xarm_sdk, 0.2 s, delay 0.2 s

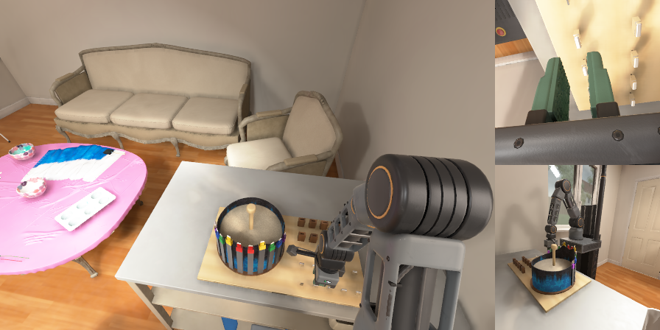R 351 9 855, 0 0 -100, 100 -4 0, 20. Base. Camera 23 180 1574, 74 12 -66, 16 -99 0
arm.set_servo_cartesian([351.0, 9.2, 854.9, 179.9, -0.2, 87.8])
arm.set_gripper_position(184)
base.move(0.0, 0.0, 0.0)

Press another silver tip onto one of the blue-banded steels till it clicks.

arm.set_servo_cartesian([350.6, 8.4, 832.4, 179.7, 0.0, 89.4])
